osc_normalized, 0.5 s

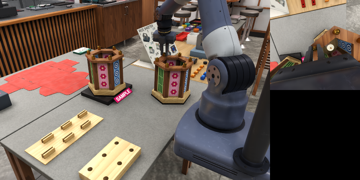R 451 -362 225, 3 -20 -98, -99 -12 -1, 17. Base. Camera -20 666 628, 47 -73 -49, -84 -54 -1

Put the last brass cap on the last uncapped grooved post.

[-0.001, -0.001, -0.005, 0.000, 0.000, 0.000, 0.51, 0.000, 0.000, 0.000]
